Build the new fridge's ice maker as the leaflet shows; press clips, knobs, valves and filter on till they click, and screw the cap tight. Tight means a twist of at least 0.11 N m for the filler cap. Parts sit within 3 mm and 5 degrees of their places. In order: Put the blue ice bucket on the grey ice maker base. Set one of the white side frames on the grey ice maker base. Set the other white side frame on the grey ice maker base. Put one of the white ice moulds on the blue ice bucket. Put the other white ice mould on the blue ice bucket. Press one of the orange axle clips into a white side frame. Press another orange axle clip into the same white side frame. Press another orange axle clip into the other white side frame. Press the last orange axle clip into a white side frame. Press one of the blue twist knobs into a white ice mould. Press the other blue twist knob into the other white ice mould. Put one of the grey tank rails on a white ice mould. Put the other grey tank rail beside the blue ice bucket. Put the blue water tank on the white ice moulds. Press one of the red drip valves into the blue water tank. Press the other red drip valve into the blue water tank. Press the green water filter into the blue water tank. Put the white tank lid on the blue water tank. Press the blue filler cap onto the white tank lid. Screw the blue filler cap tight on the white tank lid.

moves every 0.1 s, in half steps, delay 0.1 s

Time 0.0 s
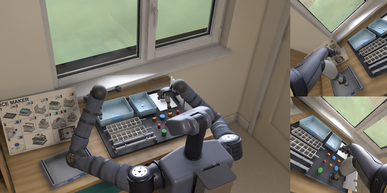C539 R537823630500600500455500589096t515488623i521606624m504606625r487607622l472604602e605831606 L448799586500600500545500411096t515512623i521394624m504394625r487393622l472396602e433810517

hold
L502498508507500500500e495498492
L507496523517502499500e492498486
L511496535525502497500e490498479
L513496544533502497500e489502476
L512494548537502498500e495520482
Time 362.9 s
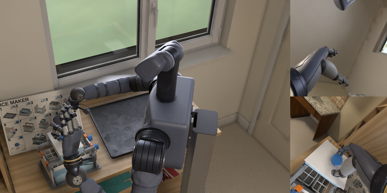C539 R410823565500600499425500434060t515510625i524584625m506584625r490540566l479539560e497780619 L434711479436453561445583506096t515512623i521394624m504394625r487393622l472396602e501809432

hold
hold
R498494494500492500500t500501500i500499500m500499500
R497492490501480502500t500504500i500497500m500497500l500500499
R497494492503448500500t500501500i500499500m500499500
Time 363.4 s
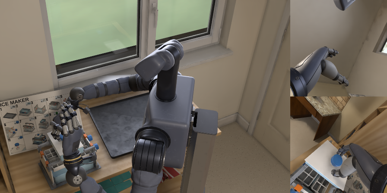C539 R410822564500600499428500430059t515510625i524584625m506584625r490540566l479539560e497779619 L434710479436453561445583506096t515512623i521394624m504394625r487393622l472396602e501808432

R499498498502418499500t500506499i500496500m500496499r500500499
R498500501500402500500t500499500i500501500m500501500r499500500
R498500501498398501500t500498500i500501500
R499498498500396500500r500500501
R499498498500396500500
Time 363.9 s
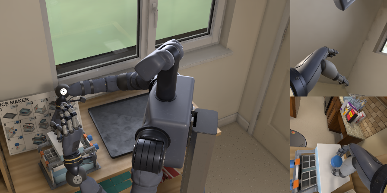C539 R410822564499600500501500400056t515512625i524582625m506583625r490540566l479539559e483774613 L434710479436453561445583506096t515512623i521394624m504394625r487393622l472396602e501808432

R500498500500398500500
R502498499502398499500
R502500499502396499500 L500500500
R500500500503396500500e441454429
R500500500503396500500e452446441
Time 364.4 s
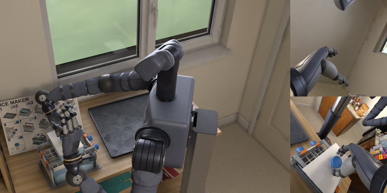C539 R410822563500600499583499445057t515511625i524583625m506583625r490540566l479539559e463764595 L434710479436453561445583506096t515512623i521394624m504394625r487393622l472396602e501808432

R500498500503396500500e461444452
R500498503503398500500e471448467
R500500503503398500500
R501500502502396499500
R503500500500396500500
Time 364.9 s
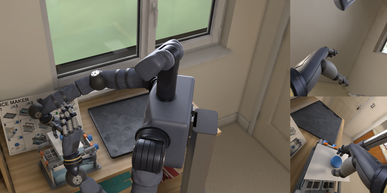C539 R410822563499600500592500539057t515511625i524583625m506583625r490540566l479539559e454751584 L434710479436453561445583506096t515512623i521394624m504394625r487393622l472396602e501808432

R501500502500398500500
R501500502502400499500
R500500500500398500500
R500500500500398500500
R500500500500398500500
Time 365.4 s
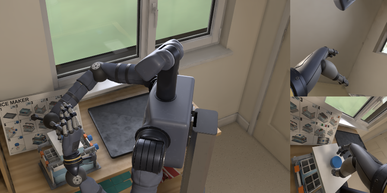C539 R410822564500600500519500598057t515511625i524583625m506583625r490540566l479539559e454744591 L434710479436453561445583506096t515512623i521394624m504394625r487393622l472396602e501808432

R500498500500398500500
R502498499500400500500
R502500499500400500500
R500500500500398500500
R501500502500402500500
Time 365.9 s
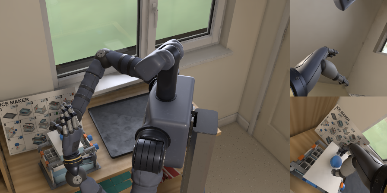C539 R410822563500600500430500571057t515511625i524583625m506583625r490540566l479539559e460734605 L434710479436453561445583506096t515512623i521394624m504394625r487393622l472396602e501808432

R501498502498438501500
R500498500498478501500
hold
Rt500503500i500497500m500497500
Rt500505500i500495500m500495500
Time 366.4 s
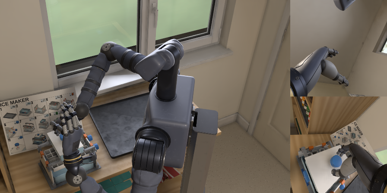C539 R410822563500600500408500539057t515511625i524583625m506583625r490540566l479539559e465730614 L434710479436453561445583506096t515512623i521394624m504394625r487393622l472396602e501808432

Ri500495500m500495500
Rt500504500i500495500m500495500
Rt500504500i500495500m500495500
Rt500504500i500495500m500495500
Rt500504500i500495500m500495500
